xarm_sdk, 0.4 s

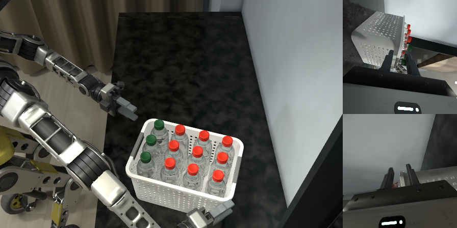R 298 -793 910, 98 -22 0, 0 0 -100, 34. L 347 -348 907, 12 -99 0, 0 0 100, 34. Camera -133 -981 1869, 46 43 -78, 69 -72 1
right.set_servo_cartesian([298.3, -792.7, 910.3, -89.8, 0.1, -102.8])
right.set_gripper_position(261)
left.set_servo_cartesian([347.5, -348.4, 906.7, 89.9, 0.0, 6.6])
left.set_gripper_position(261)

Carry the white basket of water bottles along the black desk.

right.set_servo_cartesian([324.7, -786.8, 910.4, -89.7, 0.1, -102.9])
left.set_servo_cartesian([347.8, -348.2, 906.7, 90.0, 0.0, 6.6])
